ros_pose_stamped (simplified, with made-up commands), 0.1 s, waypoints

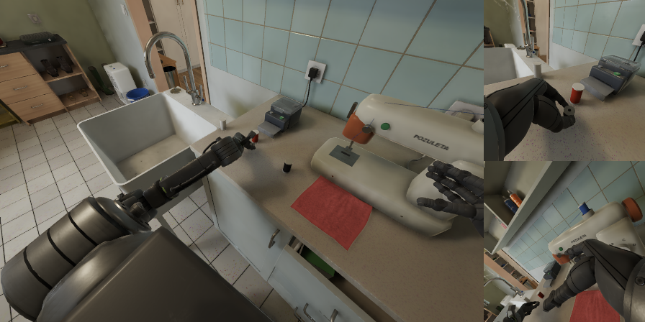R 444 -111 254, 17 97 -15, 98 -17 3, 81, tips 13 -10 103, 18 89 104, 3 90 105, -11 90 102, -24 88 86. L 554 313 36, 65 -34 -68, -47 -88 0, 8, tips 13 -25 104, 13 -53 105, 5 -37 56, -8 -34 51, -18 -33 46. Camera 118 46 499, 55 39 -74, 58 -81 0
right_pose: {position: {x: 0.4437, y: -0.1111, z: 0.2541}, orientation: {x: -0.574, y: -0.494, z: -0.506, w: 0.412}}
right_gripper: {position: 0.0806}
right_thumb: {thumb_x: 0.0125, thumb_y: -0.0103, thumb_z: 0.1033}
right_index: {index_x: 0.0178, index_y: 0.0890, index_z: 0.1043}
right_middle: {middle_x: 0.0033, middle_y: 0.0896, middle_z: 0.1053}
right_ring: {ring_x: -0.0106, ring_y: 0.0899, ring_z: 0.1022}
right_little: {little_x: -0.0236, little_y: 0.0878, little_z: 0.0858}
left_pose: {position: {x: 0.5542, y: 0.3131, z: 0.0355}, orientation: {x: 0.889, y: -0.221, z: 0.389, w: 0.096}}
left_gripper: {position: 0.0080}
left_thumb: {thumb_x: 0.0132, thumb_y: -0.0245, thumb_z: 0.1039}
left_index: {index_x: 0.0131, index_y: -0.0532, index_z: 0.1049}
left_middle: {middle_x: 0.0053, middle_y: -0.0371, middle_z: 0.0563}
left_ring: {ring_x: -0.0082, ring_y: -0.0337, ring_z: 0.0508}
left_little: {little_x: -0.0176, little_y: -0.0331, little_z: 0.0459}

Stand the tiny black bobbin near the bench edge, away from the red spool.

right_pose: {position: {x: 0.4433, y: -0.1109, z: 0.2542}, orientation: {x: -0.574, y: -0.494, z: -0.506, w: 0.412}}
left_pose: {position: {x: 0.5037, y: 0.3562, z: 0.0326}, orientation: {x: 0.891, y: -0.220, z: 0.385, w: 0.096}}
left_gripper: {position: 0.0000}
left_thumb: {thumb_x: 0.0142, thumb_y: -0.0387, thumb_z: 0.0999}
left_index: {index_x: 0.0150, index_y: -0.0393, index_z: 0.1000}
left_middle: {middle_x: 0.0053, middle_y: -0.0371, middle_z: 0.0534}
left_ring: {ring_x: -0.0081, ring_y: -0.0346, ring_z: 0.0482}
left_little: {little_x: -0.0177, little_y: -0.0341, little_z: 0.0433}
